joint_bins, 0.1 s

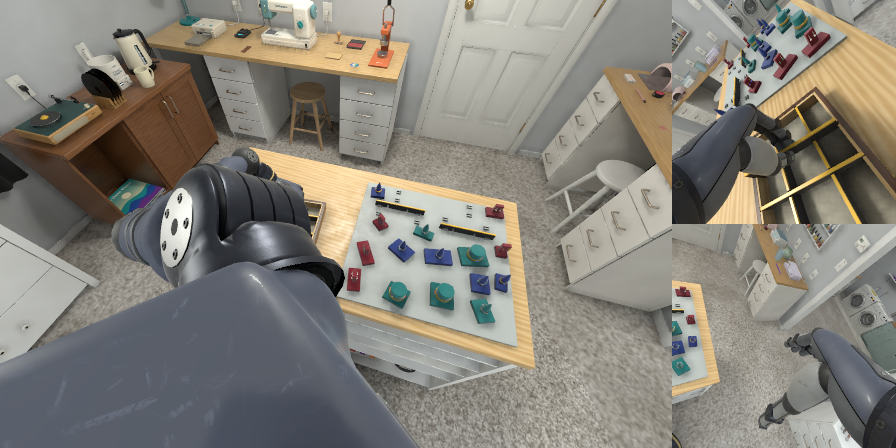R joints 103 39 -75 117 -107 98 -106, 496 -114 1337, 0 0 -100, 100 0 0, 96, tips 15 -12 123, 21 106 124, 4 106 125, -13 107 122, -28 104 102. L joints -43 40 45 81 97 -73 -93, 208 574 911, 4 0 -100, -76 65 -4, 0, tips 15 -39 125, 24 -55 125, 6 -54 125, -10 -42 59, -21 -41 54. Torso joints 873. Base. Head 62 54. Camera 85 64 1574, 28 52 -81, 88 -47 0

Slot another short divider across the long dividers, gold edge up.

128 128 128 128 128 128 128 255 128 128 128 128 128 128 128 128 128 128 128 128 128 128 128 127 127 128 129 128 129 129 0 128 128 128 128 128 128 128 128 128 128 128 128 128 128 128 128 128 128 128 128 128
